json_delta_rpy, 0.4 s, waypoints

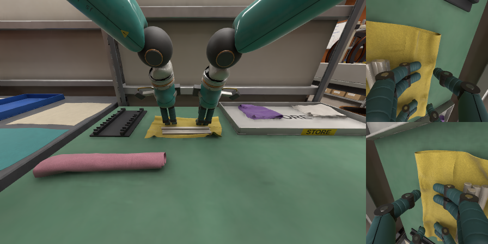R 625 -65 30, 53 8 -84, -85 3 -53, 21, tips 0 -20 145, 12 19 147, -12 19 146. L 626 41 33, 53 -6 -84, 85 6 53, 21, tips 0 20 145, 12 -19 147, -12 -19 147. Base. Head 0 26. Camera 200 0 212, 90 0 -44, 0 -100 0

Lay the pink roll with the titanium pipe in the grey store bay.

{"right": {"position": {"x": 5.0, "y": 0.1, "z": 0.1}, "thumb": {"thumb_x": 0.0, "thumb_y": 0.2, "thumb_z": -0.1}, "index": {"index_x": 0.0, "index_y": -0.2, "index_z": 0.1}, "middle": {"middle_x": 0.0, "middle_y": -0.3, "middle_z": 0.1}}, "left": {"position": {"x": 3.7, "y": 0.2, "z": 0.1}, "thumb": {"thumb_x": 0.0, "thumb_y": -0.2, "thumb_z": 0.0}, "index": {"index_x": 0.0, "index_y": 0.3, "index_z": 0.2}, "middle": {"middle_x": 0.0, "middle_y": 0.2, "middle_z": -0.3}}, "base": {"forward": 0.0, "left": -0.1, "turn_left": 0.0}}
